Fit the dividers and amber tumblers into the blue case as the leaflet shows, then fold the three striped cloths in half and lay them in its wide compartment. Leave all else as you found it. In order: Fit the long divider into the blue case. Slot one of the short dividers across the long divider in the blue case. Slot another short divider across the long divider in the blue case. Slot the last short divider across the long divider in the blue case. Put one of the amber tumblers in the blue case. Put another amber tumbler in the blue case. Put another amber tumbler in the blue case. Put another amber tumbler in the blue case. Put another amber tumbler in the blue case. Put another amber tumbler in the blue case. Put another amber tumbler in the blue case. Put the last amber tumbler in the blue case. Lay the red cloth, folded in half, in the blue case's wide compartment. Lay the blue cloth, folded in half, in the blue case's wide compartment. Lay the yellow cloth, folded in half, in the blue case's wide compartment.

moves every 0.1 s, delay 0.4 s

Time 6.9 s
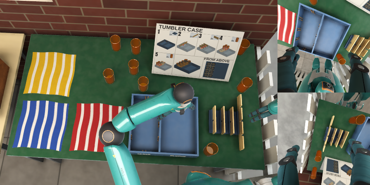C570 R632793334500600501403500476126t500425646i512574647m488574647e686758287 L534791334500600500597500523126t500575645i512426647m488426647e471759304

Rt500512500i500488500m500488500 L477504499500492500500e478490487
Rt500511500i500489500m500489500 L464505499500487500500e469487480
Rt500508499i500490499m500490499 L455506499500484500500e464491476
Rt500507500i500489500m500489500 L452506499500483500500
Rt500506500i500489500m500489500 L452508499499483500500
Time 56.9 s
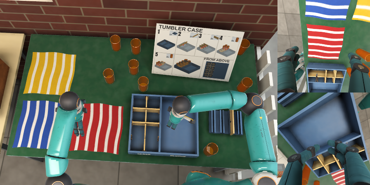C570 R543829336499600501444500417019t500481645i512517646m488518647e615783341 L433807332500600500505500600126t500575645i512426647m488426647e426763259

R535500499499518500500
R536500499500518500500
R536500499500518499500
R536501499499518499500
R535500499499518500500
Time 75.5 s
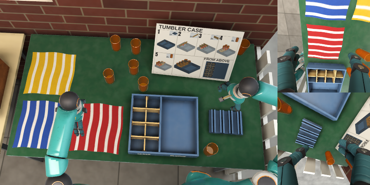C570 R597810357496599514459485590079t500451645i512547646m488547646e666767320 L433807332500600500505500600126t500575645i512426647m488426647e426763259

R511500507502508503500
R517501510503511506500e516495482
R521502512503514507500
R523501513504516507500
R523502514504516507500
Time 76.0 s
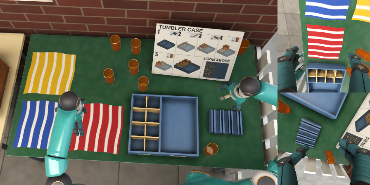C570 R599810358495599516465484592079t500451645i512547646m488547646e668767318 L433807332500600500505500600126t500575645i512426647m488426647e426763259

R522502514504515507500
R522501514504515507500
R523501514504516507500
R523502514504516507500
R522502514504516508500
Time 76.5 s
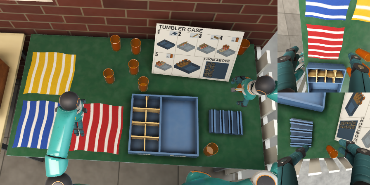C570 R611811366487596525495474597079t500451645i512548646m488547646e678765307 L433807332500600500505500600126t500575645i512426647m488426647e426763259

R522502514504516508500
R523501514504515507500
R523501514504515507500
R522502514503516507500
R522502514503516507500
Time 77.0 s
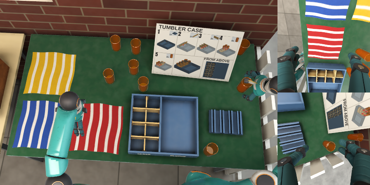C570 R625812375483591538531469590079t500451645i512548646m488547646e683763297 L433807332500600500505500600126t500575645i512426647m488426647e426763259

R522502514504516507500
R522502514504516507500
R520502515504515507500
R518503518504515508500
R513505522503514510500
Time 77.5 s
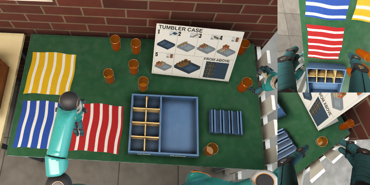C570 R636812382484586547558469576079t500451645i512548646m488547646e685761291 L433807332500600500505500600126t500575645i512426647m488426647e426763259

R509506527502514511500
R507507529502514511500
R505508529503513511500
R505508529503513511500
R505508530502514511500
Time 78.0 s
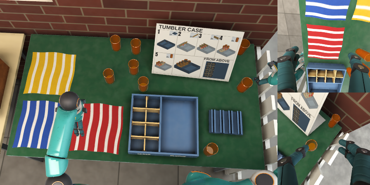C570 R644814393484581557581478555079t500451645i512548646m488547646e685763293 L433807332500600500505500600126t500575645i512426647m488426647e426763259

R504509533502513510500e490512521
R501511537502511509500
R495514541502507506500
R490517542501504503500
R488517539
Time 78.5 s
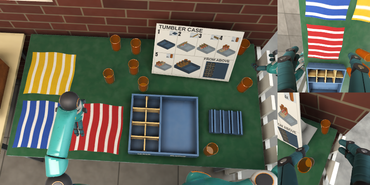C570 R647819410483575564595495532079t500451645i512548646m488547646e682769303 L433807332500600500505500600126t500575645i512426647m488426647e426763259

R489515533
R492511525
R494507517
R497503509
hold
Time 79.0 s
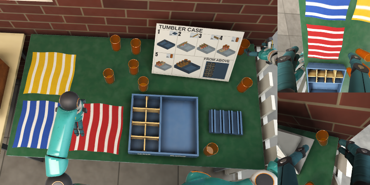C570 R643827432482573566597501525079t500451645i512548646m488547646e669781320 L433807332500600500505500600126t500575645i512426647m488426647e426763259

hold
hold
R499503503
R497506506
R495509510501500500500
R494511512
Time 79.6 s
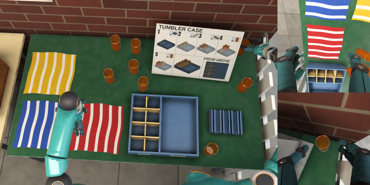C570 R641829436483573566597501525079t500451645i512548646m488547646e664783324 L433807332500600500505500600126t500575645i512426647m488426647e426763259

R494512512
R495512512501500499500
R496515508
R498517504
R499516502
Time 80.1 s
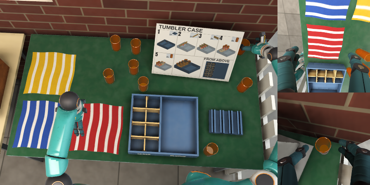C570 R639834441483573567597500525079t500451645i512548646m488547646e658788328 L433807332500600500505500600126t500575645i512426647m488426647e426763259

R500514501
R500511500
R501507500
R500503500
hold
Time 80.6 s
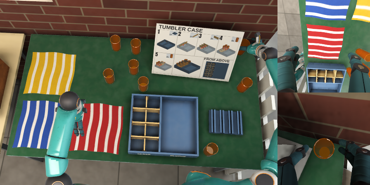C570 R637842444483572567597499525079t500451645i512548646m488547646e653793331 L433807332500600500505500600126t500575645i512426647m488426647e426763259

hold
hold
Rt500510500i500491500m500491500
Rt500513500i500488500m500488500
Rt500512500i500488500m500488500
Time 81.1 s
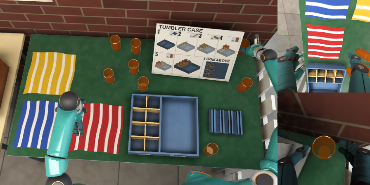C570 R637845444483572567597499525079t500451645i512548646m488547646e653794331 L433807332500600500505500600126t500575645i512426647m488426647e426763259

Rt500511500i500488500m500488500
Rt500501500i500499500m500499500
Rt500507499i500495499m500495499
Rt500512497i500491498m500491498
Rt500517496i500486498m500486498
hold
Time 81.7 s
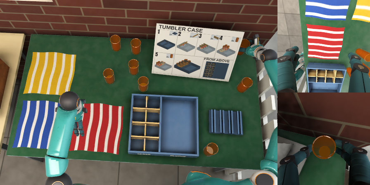C570 R637845444483572567597499525052t500465645i512534647m488534646e653794331 L433807332500600500505500600126t500575645i512426647m488426647e426763259

R500500500t500516496i500487498m500487498
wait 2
R500488499e503490499
R502475496e510482496
R509462488
R514461478
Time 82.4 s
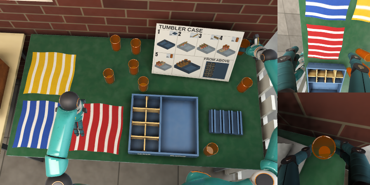C570 R638845444483572567597499525047t500468645i512532646m488532646e653794331 L433807332500600500505500600126t500575645i512426647m488426647e426763259

R516460469
R513466462
R510471458
R507474455
R504477453
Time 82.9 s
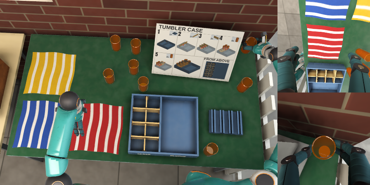C570 R642826435484572568597499525046t500468645i512531646m488532646e666781322 L433807332500600500505500600126t500575645i512426647m488426647e426763259

R501481451
R494488450
R488495449
R486498449
R484498450499499501500
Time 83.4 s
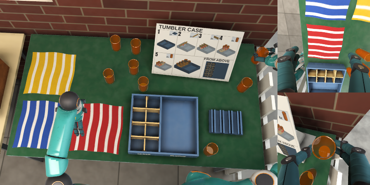C570 R646812408484572568597499524046t500468645i512531646m488532646e682768301 L433807332500600500505500600126t500575645i512426647m488426647e426763259

R477499455499498501500
R469501461499497500500
R460502472499495500500
R453503482499493500500
R450504486499493500500
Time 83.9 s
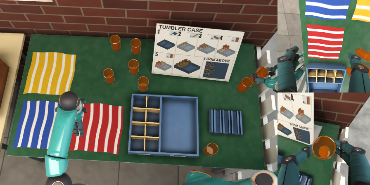C570 R637811383483572568597499526046t500468645i512531646m488532646e687756282 L433807332500600500505500600126t500575645i512426647m488426647e426763259

R450503486500493501500
R450502486500493501500
R450503486500493500500e488515535
R450503486500493500500
R449502487500493500500
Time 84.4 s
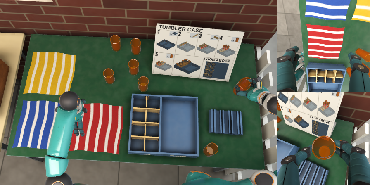C570 R612813372475572565593500536046t500468645i512531646m488532646e686760290 L433807332500600500505500600126t500575645i512426647m488426647e426763259

R449503490500493500500
R449502494500494500500
R449501498500495500500e461516542
R448501500500495501500e457513538
R448501500500495501500e454513534
